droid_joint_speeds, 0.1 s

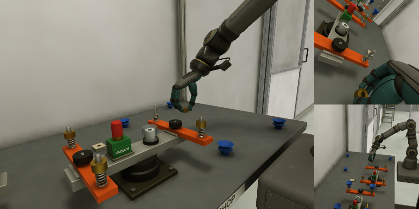R joints 6 4 7 123 48 42 -90, 426 104 102, 0 0 -100, 53 85 0, 15, tips 13 24 104, 18 50 105, 3 52 105. Torso joints 519. Base. Camera 58 506 247, 76 -61 -23, -63 -77 -6

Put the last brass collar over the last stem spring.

[-0.36, 0.18, 0.25, -0.55, -0.43, -0.04, 0.88, 1.00, 0.000, 0.000, 0.000, 0.000, 0.000, 0.000, 0.000, 0.000, 0.000, 0.000, 0.000, 0.000, 0.00]
